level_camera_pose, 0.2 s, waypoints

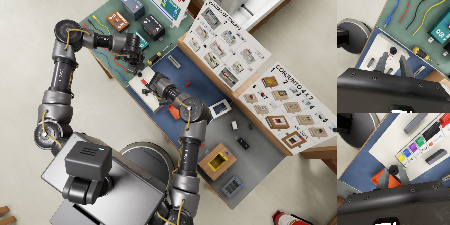R -37 1229 339, 0 100 0, -20 0 98, 26. L -171 1167 486, -3 100 4, 45 -2 89, 34. Base. Camera 2184, 0 98 21, 100 0 0
R491807335500600500480500598026 L457792372497600504545498589034 B500500500

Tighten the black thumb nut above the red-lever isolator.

R491808335500600500480500598013 L457801371500600500532500595034
